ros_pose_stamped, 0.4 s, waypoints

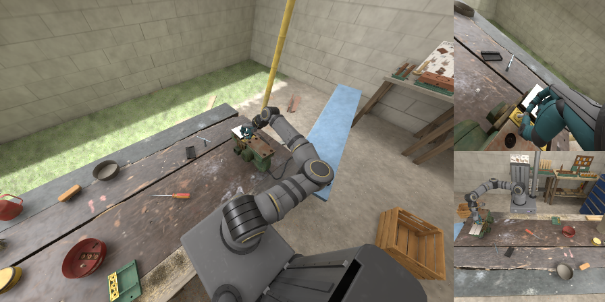R 391 -330 947, -10 18 -98, 99 0 -10, 2, tips 14 27 90, 16 47 92, 6 37 57. Base. Head -38 52. Camera -2 111 1560, 49 -39 -78, -62 -78 0
pose: {position: {x: 0.3914, y: -0.3302, z: 0.9466}, orientation: {x: -0.708, y: -0.698, z: -0.026, w: 0.099}}
gripper: {position: 0.0020}
thumb: {thumb_x: 0.0140, thumb_y: 0.0272, thumb_z: 0.0904}
index: {index_x: 0.0160, index_y: 0.0471, index_z: 0.0920}
middle: {middle_x: 0.0056, middle_y: 0.0365, middle_z: 0.0570}
base: {forward: 0.0000, left: 0.0000, turn_left: 0.000}
head: {pan: -0.669, tilt: 0.899}

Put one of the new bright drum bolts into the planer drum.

pose: {position: {x: 0.3886, y: -0.3259, z: 0.9467}, orientation: {x: -0.702, y: -0.709, z: 0.059, w: 0.019}}
gripper: {position: 0.0003}
thumb: {thumb_x: 0.0136, thumb_y: 0.0301, thumb_z: 0.0893}
index: {index_x: 0.0158, index_y: 0.0441, index_z: 0.0898}
middle: {middle_x: 0.0056, middle_y: 0.0365, middle_z: 0.0571}
head: {pan: -0.667, tilt: 0.899}
